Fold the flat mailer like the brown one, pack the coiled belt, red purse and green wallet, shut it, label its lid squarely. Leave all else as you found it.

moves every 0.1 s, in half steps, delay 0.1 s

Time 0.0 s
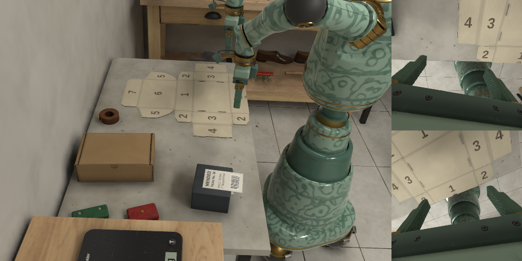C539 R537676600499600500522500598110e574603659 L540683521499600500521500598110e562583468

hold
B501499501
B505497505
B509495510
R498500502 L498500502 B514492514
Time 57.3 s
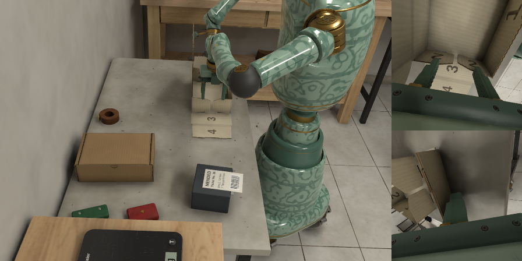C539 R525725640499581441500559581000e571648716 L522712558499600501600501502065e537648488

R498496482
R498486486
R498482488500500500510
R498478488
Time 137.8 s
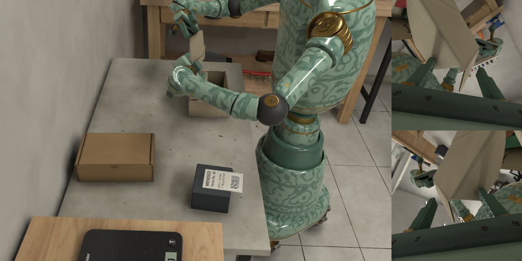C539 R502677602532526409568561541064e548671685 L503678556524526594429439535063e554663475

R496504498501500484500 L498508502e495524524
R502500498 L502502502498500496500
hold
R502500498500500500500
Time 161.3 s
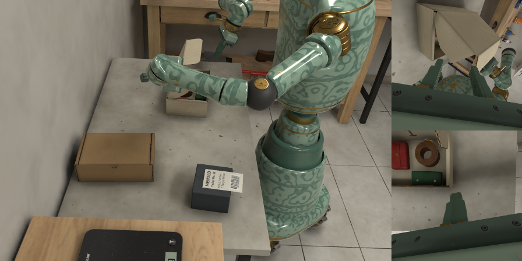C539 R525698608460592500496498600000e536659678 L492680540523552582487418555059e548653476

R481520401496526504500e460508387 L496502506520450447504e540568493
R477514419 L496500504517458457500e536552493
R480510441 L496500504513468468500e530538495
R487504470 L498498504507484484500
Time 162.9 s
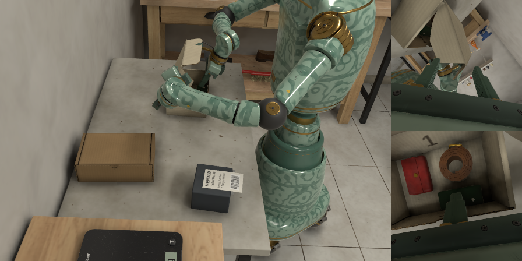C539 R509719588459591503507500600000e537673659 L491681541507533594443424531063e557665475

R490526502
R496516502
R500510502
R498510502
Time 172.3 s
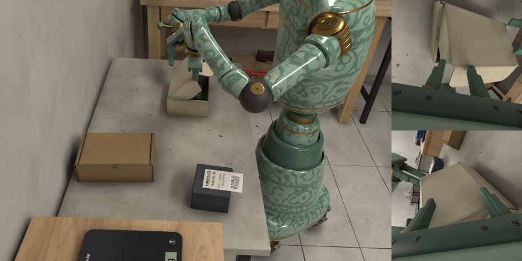C539 R486696596510539408433570523097e544675674 L504684556505596528503472596036e539648486

R490530436488466490500 L502490502463504479500
R502522446488476486500e456474378 L508490504477502473500
R509512466488484488500e473476403 L524478513489502470500
R511506484490490490496e484480437 L547472528501500468494
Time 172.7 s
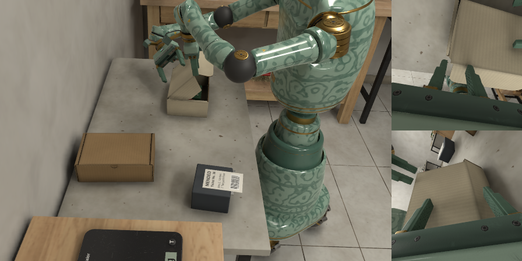C539 R484702584535528410435576499097e533669648 L505681557523597503502496600036e532635497

R506500494494496494500e493492472 L576480549513494464500
R504500498 L590492561517490465490
L578506561
R502500502 L558522554
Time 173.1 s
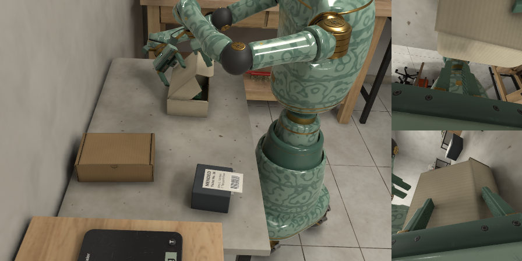C539 R486703582538523411439579494093e533668644 L521678568545589512496489599020e531637500

L537534543e499538522
L519534527
L508518512
hold
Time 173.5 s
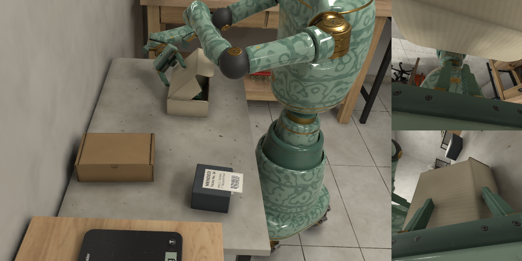C539 R486703583538523411439579494093e533668644 L528685576545588512496488599020e531643504

hold
R502500500502500504500 L498520502502502502500
R504502502504500506500 L494540502502502506500
R506502502502500506500 L492546502502500512500
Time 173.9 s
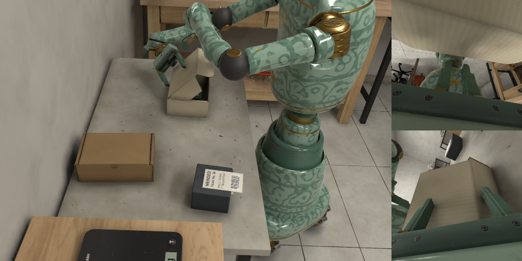C539 R486703583538524411437578495093e534670646 L527688576544589512497487599020e531646504

R504500502502498506500 L494544502501500518500
R504500500502498506500 L492542500501500522500
R504502498502498508500 L484542499501500524500e514538494
R504502498504496510500 L478542499501500526500
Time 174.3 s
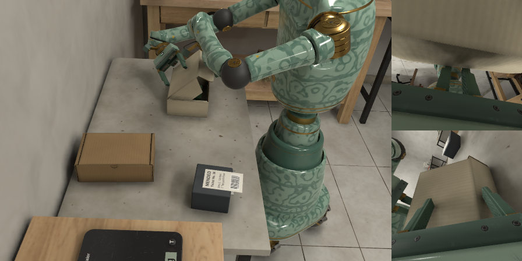C539 R486703583537527411434575495093e534671648 L525698576532594513499487599020e534653503

R506504500506496512497 L472538499501500526500
R506504500506496512500 L470532499501500524500
R506506500506494512500 L474526501501500522500
R506506498506494514500 L480520501501500518500
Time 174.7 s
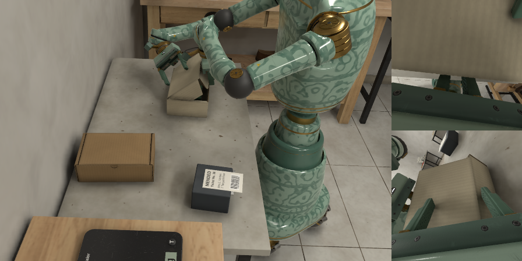C539 R487703583538534414428569496090e535672650 L520707576514598513502486599020e537660502

R506506498508494514500 L486512500501500516500
R508508498509494516500 L492504498502500514500
R508512498509494520500e512516508 L498498496502500512500
R508514498511492526500 L504494496
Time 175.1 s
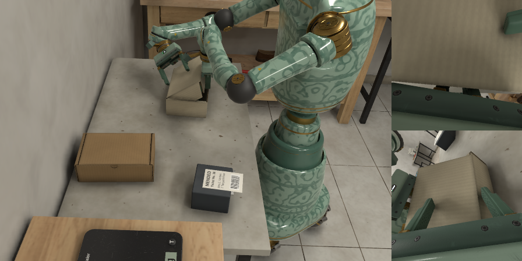C539 R488704582537542417421561496090e536673651 L517709576502599514504486599020e538662500

R510512498513492530497 L508492494
R508510498513494532500 L512494496
R508512498513494534496 L516492495
R504512500513496534500 L517480479
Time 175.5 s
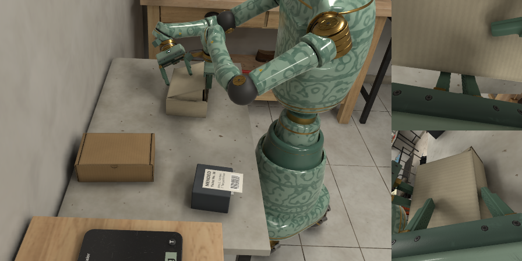C539 R489707582530558424409542496090e539677656 L519708575501599514504486599020e539661498

R504512500511496534500 L516472457498502502503
R504512498507498532500 L505480422492514512500e522484439
R502512498505500528500 L490494394483528519500e537492425
R500508500503500518500 L482502381481532523500
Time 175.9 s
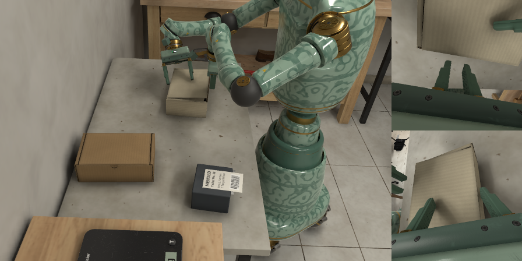C539 R490709582516568429402519496086e544681659 L521704562495599510512490599023e544658486

R500502500500500508500 L482502379481534525503
L482500379481534527500
L480500377479534527500
L482500381479532527500
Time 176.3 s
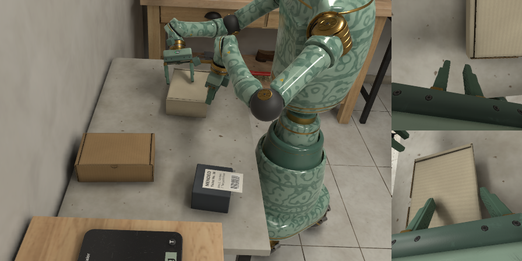C539 R490710582512569429401513496086e544682660 L517704535476597500538509592026e559656467

L486498385479534527503
L494496394479536529500
L499494402479538531500
L507490416477538531500
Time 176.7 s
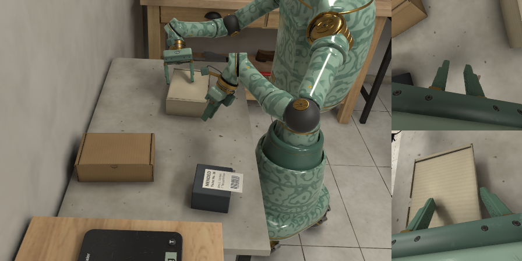C539 R490710582512569429401513496086e544682660 L514703513458590494554530579029e576652455

L513488426477538531500
L516486437479540531500
L520484441477540533500
L522482445479538533500
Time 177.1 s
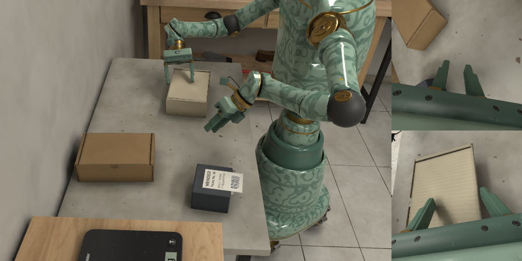C539 R490710582512569429401513496086e544682660 L517700494433574497564560548029e602632446

L520484449479538531500
L520484455481536529500
L519484459483534527500e554466508
L517486463483530525500e554488508
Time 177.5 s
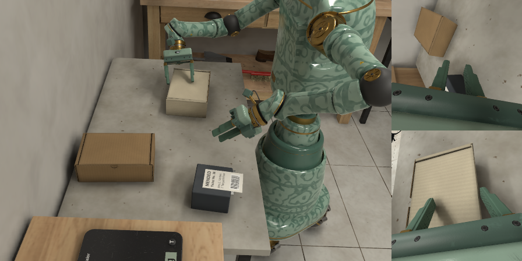C539 R490710582512569429401513496086e544682660 L523697483419558508559579519029e615620447

L515488470485526522500
L515490474487524520500
L515490474487522518500
L515490474487522518500
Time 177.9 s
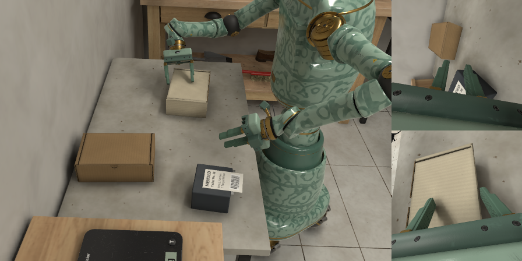C539 R490710582512569429401513496086e544682660 L527696477414548517549587502029e623620448

L515490474487522518500
L510494486494516512500
L506498498498508504500
hold
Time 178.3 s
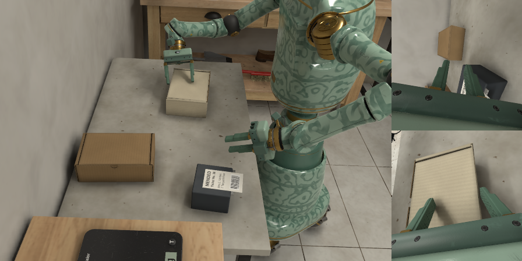C539 R490710582512569429401513496086e544682660 L530694471412541526539591488029e627620450

hold
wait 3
L498500500
hold
hold
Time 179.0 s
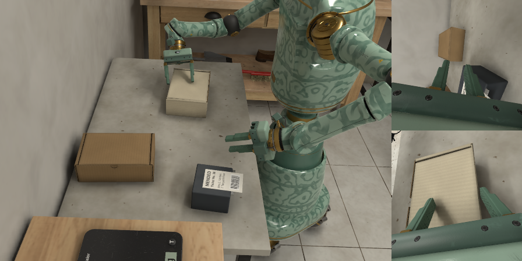C539 R490710582512569429401513496086e544682660 L530694471412541526539591488029e627620450

R496494502
R494484502
R494464508
R497450516502504498488
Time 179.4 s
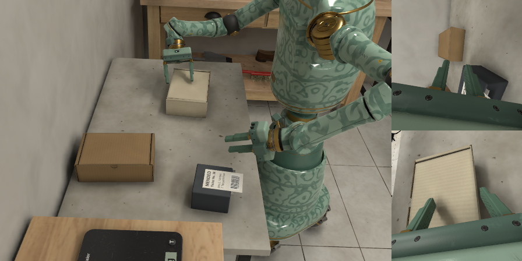C539 R489708582511570429401513496086e544681660 L530695471412541526539591488029e627620449

R501462518510524492500
R509482518518542487488
R511492518521552485500
R511492520521554483489
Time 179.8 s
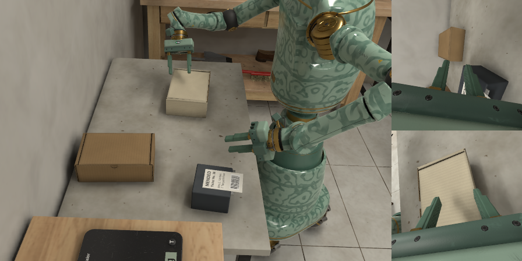C539 R490701586501576435404518520062e543678668 L530694471412541526539591488029e627620449

R513492520521554483500e499486522
R513492520523552483489e494484514
R513492520521554483500
R515492521521554483489
